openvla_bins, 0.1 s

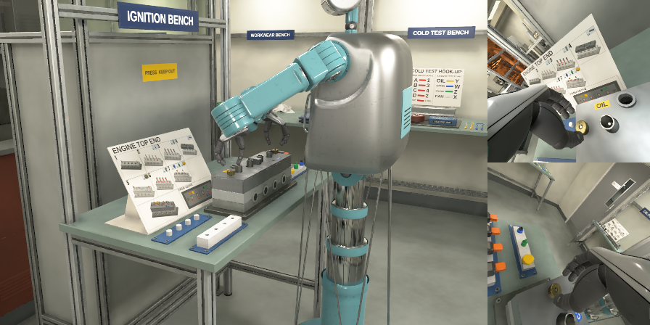R 132 -85 1875, 0 97 25, 100 -2 6, 37, tips 15 21 124, 24 73 125, 6 72 125. L -45 -4 1560, 0 97 25, 100 0 -1, 36, tips 15 -21 125, 24 -72 125, 6 -72 125. Base. Camera 572, 0 -97 -25

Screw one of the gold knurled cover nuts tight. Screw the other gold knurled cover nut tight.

128 131 129 128 128 128 98 128 128 128 128 128 128 128 128 128 128 131 129 128 128 128 97 128 128 128 128 128 128 128 128 128 128 128 128
